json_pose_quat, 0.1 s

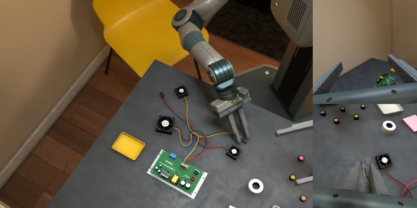R 444 312 26, -11 61 -79, 98 17 -1, 26. L 456 516 306, 99 -16 -7, -15 -99 4, 128. Camera 883 756 1248, -15 -48 -86, -93 36 -4
{"right": {"position": [0.444, 0.312, 0.026], "rotation": [0.252, -0.608, -0.723, -0.208], "gripper": 0.026}, "left": {"position": [0.456, 0.516, 0.306], "rotation": [0.068, 0.731, -0.042, 0.678], "gripper": 0.128}}

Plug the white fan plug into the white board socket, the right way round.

{"right": {"position": [0.446, 0.302, 0.055], "rotation": [0.252, -0.608, -0.724, -0.208]}, "left": {"rotation": [0.068, 0.730, -0.042, 0.678]}}
